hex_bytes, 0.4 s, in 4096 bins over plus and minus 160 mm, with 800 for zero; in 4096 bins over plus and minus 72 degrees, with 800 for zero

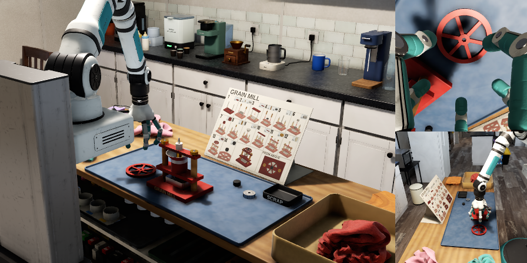R -206 671 1762, 0 100 0, 79 0 61, 91, tips 0 -57 147, 50 -16 146, 30 42 147, -30 42 146, -49 -16 146. Base. Camera 804, 0 34 94, 100 0 0

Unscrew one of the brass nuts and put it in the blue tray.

7368276137FC804B01A148008A98007588318017A177380186B76A8018A883B801800800800
